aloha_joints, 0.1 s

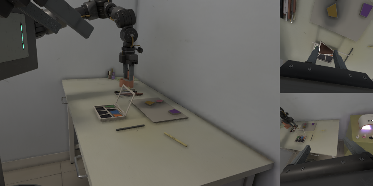R joints 99 79 -60 116 -66 21 -82, 502 -362 417, 57 60 -56, 73 -69 -1, 110. L joints 115 38 -120 104 -72 14 10, 529 308 182, 3 1 -100, 60 -80 1, 46. Torso joints 668. Camera 652 -715 420, -5 95 -30, 100 7 6
[2.013, 0.667, -2.087, 1.815, -1.256, 0.249, 0.181, 0.41, 1.724, 1.370, -1.040, 2.032, -1.148, 0.374, -1.429, 1.00, 0.668]

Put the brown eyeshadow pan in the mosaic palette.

[2.004, 0.702, -2.062, 1.939, -1.260, 0.208, 0.636, 0.36, 1.725, 1.368, -1.040, 2.030, -1.151, 0.373, -1.429, 1.00, 0.667]
